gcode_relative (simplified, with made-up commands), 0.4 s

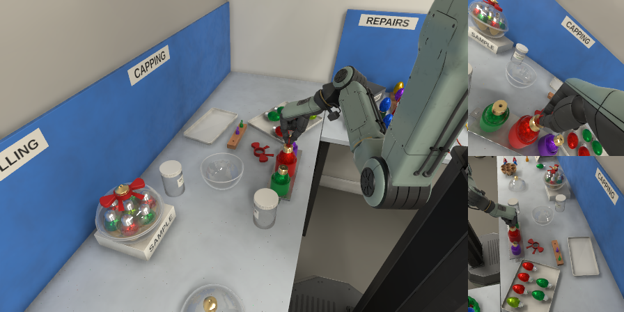R 288 -323 151, 6 -1 -100, 98 -17 6, 0, tips 19 52 149, 23 63 150, 8 54 78, -13 51 69. Base. Camera 275 452 713, 20 -74 -64, -97 -25 -1

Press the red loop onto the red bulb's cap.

G91 G1 X0.0 Y-0.5 Z-7.3
